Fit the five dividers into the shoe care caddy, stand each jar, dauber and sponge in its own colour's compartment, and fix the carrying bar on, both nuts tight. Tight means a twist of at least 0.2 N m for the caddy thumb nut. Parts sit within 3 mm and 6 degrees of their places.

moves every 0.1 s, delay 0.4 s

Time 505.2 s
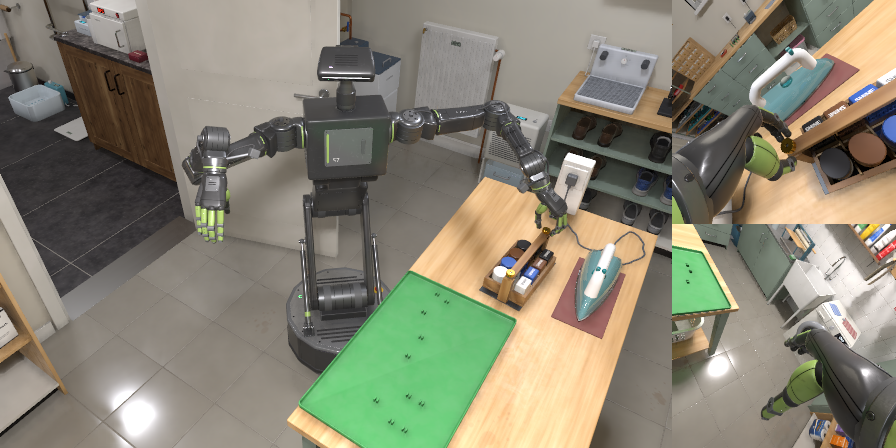C540 R425722521500600500496500400096t515488623i521606624m504606625r487607622l472604602e395725592 L671778585499600499412499547031t515476624i524430626m506430626r490460566l478461559e640724673

L499499501502445501500
L498500501502452502500
L497499501501473501500
hold
L499499502
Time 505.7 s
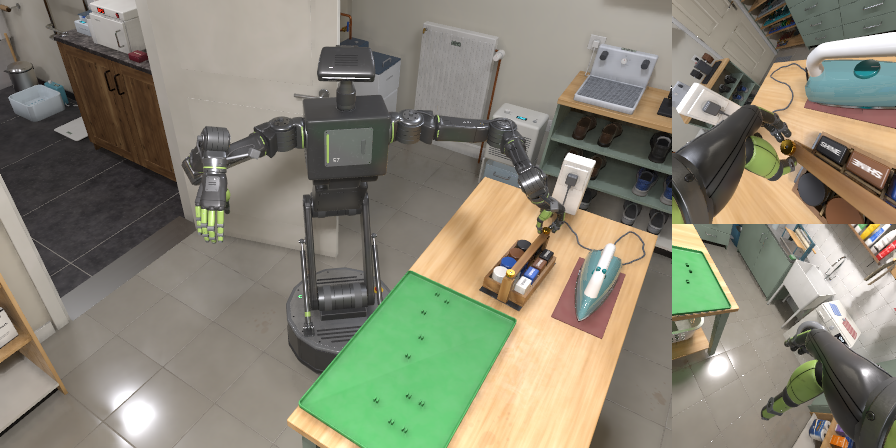C540 R425722520500600500496500400096t515488623i521606624m504606625r487607622l472604602e395724592 L672777585499600498414498449031t515476624i524430626m506430626r490460566l478461560e640729647

hold
Lt500496500i500507499m500506499
L499499500500499500500
Li500506500m500505500
L500499501500503500500t500497500i499500500m500504500
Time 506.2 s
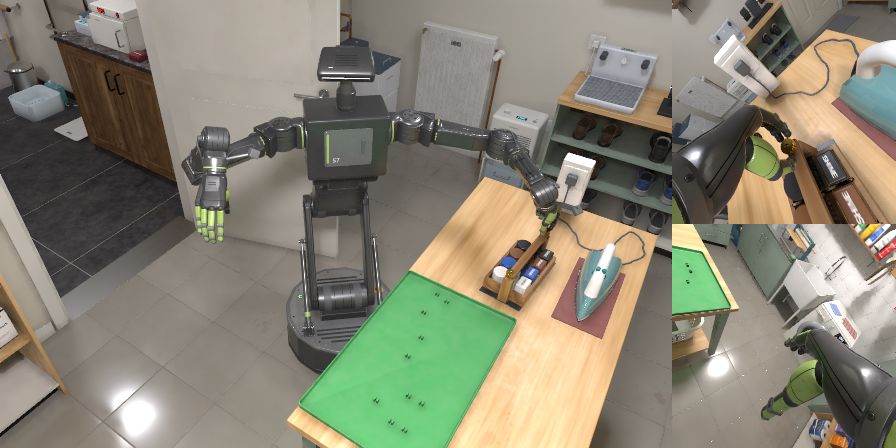C540 R425722521500600500496500400096t515488623i521606624m504606625r487607622l472604602e395724592 L671777585499600499436499423031t515476624i524430626m506430626r490460566l478461560e638730641

L499499501500512500500t500497500m500504500e503494508
L499498501499531500500t501500500i500502499m500501500
L500498501499547499500t501495499i500506499m500502499r500500499l500500499
L500498502499554499500t501491498i499508499m500504498r500500497l501500497
L499498501499555499500
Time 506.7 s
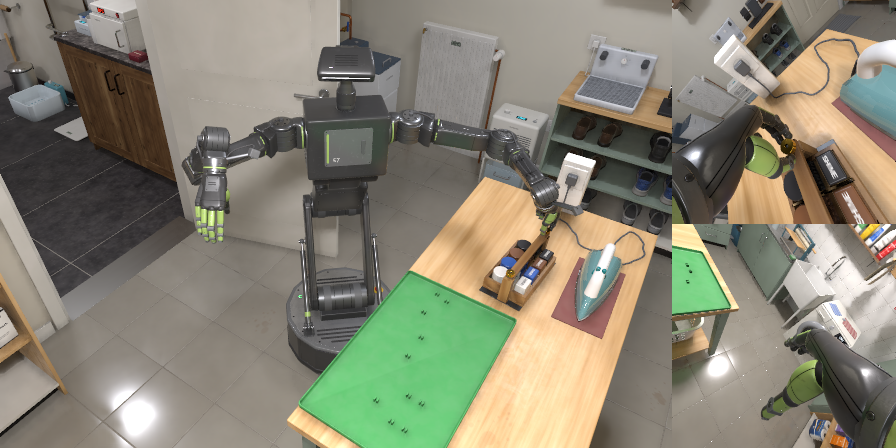C540 R425722521500600500496500400096t515488623i521606624m504606625r487607622l472604602e395725592 L672778585499600499433499426021t515472624i524435626m506437625r490460566l478461560e639729642

L499498501499554499500t500491497i499507498m500504498r500500497l501499497
L499498501499553499500t500490497i499508497m500505498r500500497l501499497
L499498501499550499500t500489496i499509497r500500497
L498497501498546499500r500500497l500500498
L498497501498542500500t500489497r500500497l500500498
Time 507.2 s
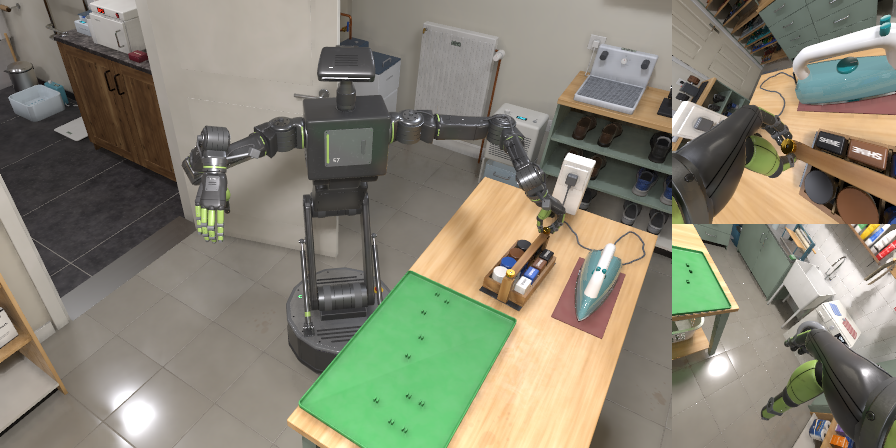C540 R425722521500600500496500400096t515488623i521606624m504606625r487607622l472604602e395725592 L672778585499600500400499508019t516470624i523435626m506438625r490460563l479461557e641726667

L498497502499538500500m499506498l500500498
L499497502499537500500r500499498l500499498
L499497502499536500500
L499497501499536500500
L499498501499536500500r499499499l500499499
